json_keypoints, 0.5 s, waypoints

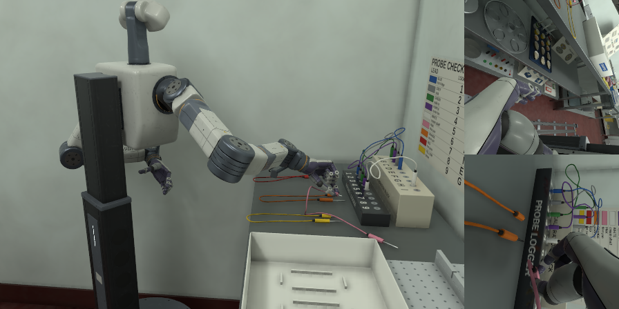R 419 -571 64, 15 -73 -67, 99 14 7, 0, tips 16 37 124, 16 59 125, 6 44 64, -10 42 57, -22 41 52. L 98 27 15, -83 -56 -4, -51 73 46, 96, tips 15 12 123, 21 -106 124, 4 -106 125, -13 -107 122, -28 -104 102. Base. Camera -656 -1246 591, 64 70 -31, 74 -67 1
{"right": {"points": [401.5, -484.3, 144.8, 409.6, -572.9, 63.5, 429.3, -570.1, 64.9], "thumb": [15.6, 36.8, 124.0], "index": [16.2, 59.3, 125.3], "middle": [6.4, 44.2, 64.5], "ring": [-10.4, 41.9, 57.3], "little": [-21.8, 40.9, 51.8]}, "left": {"points": [197.9, 93.6, 18.8, 68.8, 69.3, 41.0, 127.7, -15.5, -11.9], "thumb": [15.0, 12.0, 123.1], "index": [21.1, -105.6, 124.2], "middle": [4.0, -106.2, 125.3], "ring": [-12.6, -106.9, 121.5], "little": [-28.2, -104.4, 102.2]}, "base": [0.0, 0.0, 0.000]}

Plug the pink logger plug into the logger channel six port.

{"right": {"points": [393.0, -474.6, 93.0, 402.8, -569.7, 19.8, 422.4, -565.6, 19.8], "thumb": [16.1, 42.7, 122.5], "index": [17.1, 52.6, 123.3], "middle": [6.3, 44.8, 64.1], "ring": [-10.6, 41.9, 57.3], "little": [-21.3, 40.9, 51.8]}, "left": {"points": [198.1, 93.5, 18.7, 68.9, 69.2, 41.0, 127.8, -15.6, -11.9]}, "base": [0.0, 0.1, 0.000]}
